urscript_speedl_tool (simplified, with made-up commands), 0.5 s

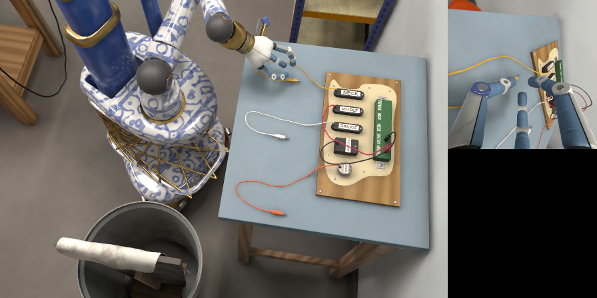R 151 1099 726, 76 65 -7, 37 -52 -77, 24, tips 0 -20 146, 17 10 146, -18 10 147. Base. Camera 1163, -3 92 39, 100 3 0

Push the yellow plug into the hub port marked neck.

speedl(in_tool([-0.022, -0.023, 0.020, 0.01, 0.03, 0.28]), a=5)
rq_move(211)
set_thumb([0.000, 0.000, 0.000])
set_index([0.000, 0.000, 0.000])
set_middle([0.000, 0.000, 0.000])
set_base([0.000, 0.000, 0.000])
